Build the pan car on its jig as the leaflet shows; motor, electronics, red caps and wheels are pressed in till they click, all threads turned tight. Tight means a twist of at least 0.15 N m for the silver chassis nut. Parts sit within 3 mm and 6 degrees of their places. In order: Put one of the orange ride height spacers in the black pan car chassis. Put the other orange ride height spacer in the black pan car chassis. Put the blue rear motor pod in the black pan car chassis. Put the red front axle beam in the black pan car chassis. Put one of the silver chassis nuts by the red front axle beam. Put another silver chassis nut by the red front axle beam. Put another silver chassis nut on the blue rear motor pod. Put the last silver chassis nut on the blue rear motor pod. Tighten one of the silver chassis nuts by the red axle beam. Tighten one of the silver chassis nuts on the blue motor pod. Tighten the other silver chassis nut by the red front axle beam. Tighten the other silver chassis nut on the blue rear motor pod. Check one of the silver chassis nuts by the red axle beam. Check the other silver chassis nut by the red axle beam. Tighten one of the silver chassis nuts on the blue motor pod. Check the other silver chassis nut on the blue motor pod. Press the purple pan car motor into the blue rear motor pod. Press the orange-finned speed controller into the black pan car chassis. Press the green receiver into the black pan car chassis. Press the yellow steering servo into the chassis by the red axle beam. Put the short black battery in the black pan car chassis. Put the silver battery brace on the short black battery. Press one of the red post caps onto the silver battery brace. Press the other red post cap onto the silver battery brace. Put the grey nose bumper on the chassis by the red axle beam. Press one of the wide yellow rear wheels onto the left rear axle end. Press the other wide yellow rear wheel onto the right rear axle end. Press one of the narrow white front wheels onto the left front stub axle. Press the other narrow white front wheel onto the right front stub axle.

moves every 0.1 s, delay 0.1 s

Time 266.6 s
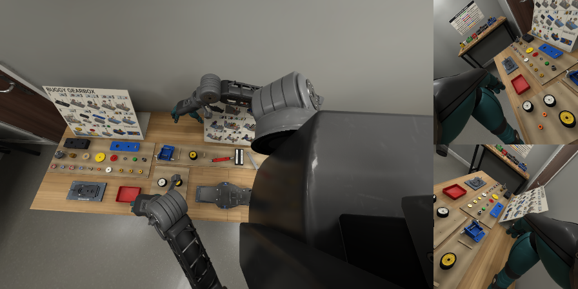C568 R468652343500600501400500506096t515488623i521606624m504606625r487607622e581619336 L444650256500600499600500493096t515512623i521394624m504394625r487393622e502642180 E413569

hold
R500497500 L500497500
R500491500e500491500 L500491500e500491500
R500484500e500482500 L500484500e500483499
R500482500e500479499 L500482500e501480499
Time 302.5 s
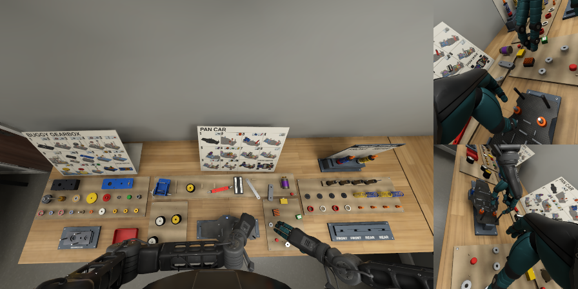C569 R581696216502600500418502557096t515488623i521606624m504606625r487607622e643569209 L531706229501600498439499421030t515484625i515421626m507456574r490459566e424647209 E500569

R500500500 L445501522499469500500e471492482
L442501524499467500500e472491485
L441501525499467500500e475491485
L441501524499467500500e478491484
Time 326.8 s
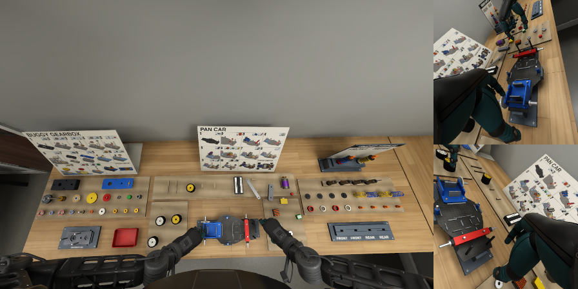C569 R558697225504600497445505583034t515513624i516580625m506543574r490540566e639592198 L475695216499600499418499443048t515497625i515410626m506457574r490460566e371614208 E500569

R522526503501531500500e491520489
R520526502501528500500
R515522502501522500500
R511516501501516500500
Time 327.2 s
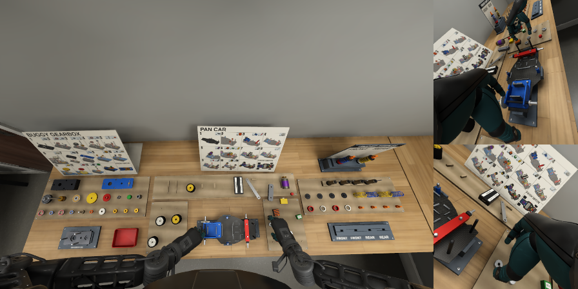C569 R568708226502600498492502600034t515513624i516580625m506543574r490540566e635599193 L475695216499600499418499443048t515497625i515410626m506457574r490460566e371614208 E500569

R506508501501509500500
hold
hold
hold
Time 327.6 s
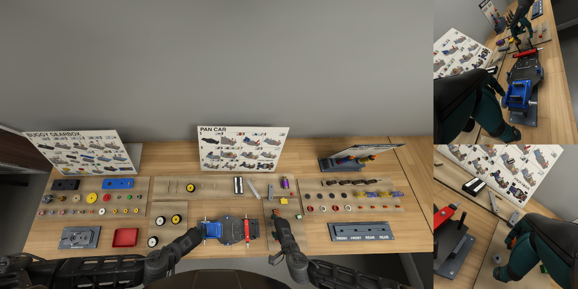C569 R571713226502600499508500600034t515513624i516580625m506543574r490540566e633603191 L475695216499600499418499443048t515497625i515410626m506457574r490460566e371614208 E500569

R500508500t500505500i500495500
R500516500500500499500
R499517500t500505500i500495500
R500514500t500504500i500495500
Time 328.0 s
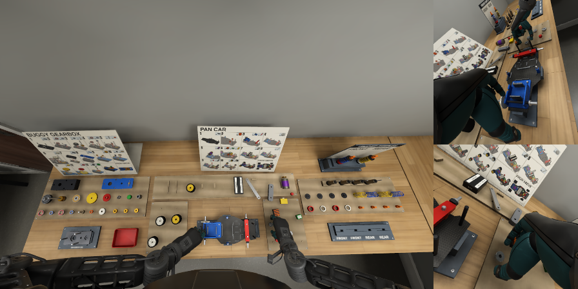C569 R571717226503600499508500600028t515517624i516576625m506543574r490540566e632605190 L475695216499600499418499443048t515497625i515410626m506457574r490460566e371614208 E500569

R501508501t500504500i500495500
Rt500504500i500495500
Rt500504500i500495500
Rt500504500i500495500
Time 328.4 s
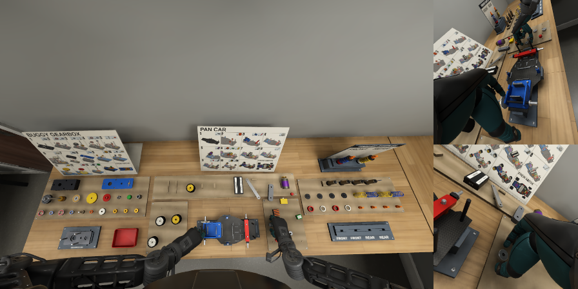C569 R571719227503600500508500600020t515522624i516571626m506543574r490540566e630607189 L475695216499600499418499443048t515497625i515410626m506457574r490460566e371614208 E500569

Rt500504500i500495500
Rt500505500i500494500
R500501499t500505500i500494500
Rt499505500i500494500
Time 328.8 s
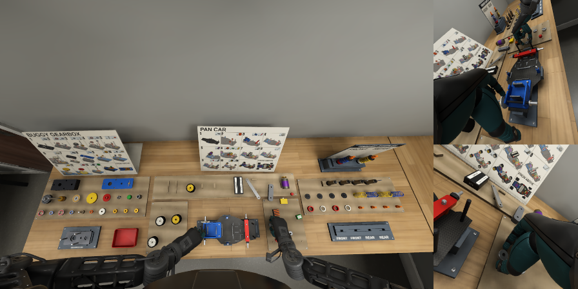C569 R571719227503600500508500600013t516527625i515565626m506543574r490540566e630607189 L475695216499600499418499443048t515497625i515410626m506457574r490460566e371614208 E500569

Rt499505500i500493500
Rt500505500i501492499
Rt501503499i501494498
Rt501507498i502490497m500500498r500500498
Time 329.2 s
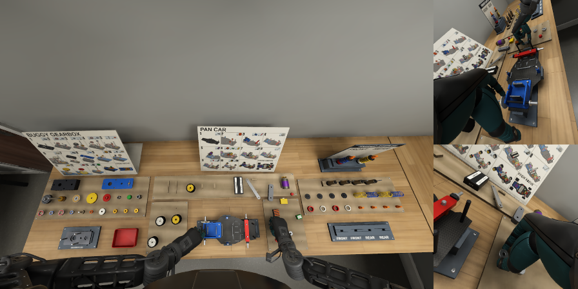C569 R571719227503600500508500600008t515530625i515563627m506543574r490540566e630607189 L475695216499600499418499443048t515497625i515410626m506457574r490460566e371614208 E500569

Rt501511496i502488496m500500497r500500497
Rm500500497r500500497
Rt501511497i502487496m500500497r500500497
Rm500500497r500500497
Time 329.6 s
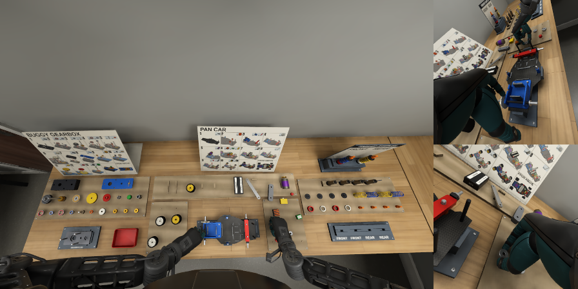C569 R571719227503600500508500600007t515531624i516562626m507544571r490540563e630607189 L475695216499600499418499443048t515497625i515410626m506457574r490460566e371614208 E500569

Rm500500497
R499499499m500500497r500501497
R499487499499499500500
R498472499i501488496m500500497r500501497
